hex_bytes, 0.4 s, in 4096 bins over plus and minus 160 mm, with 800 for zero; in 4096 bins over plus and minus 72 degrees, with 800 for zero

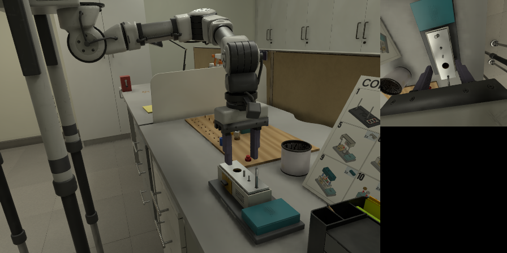R 101 273 562, 0 100 -1, -95 0 -32, 56. Base. Camera 382, -2 32 95, 100 7 0

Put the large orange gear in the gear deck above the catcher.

42A67A7098008008007C9800800800
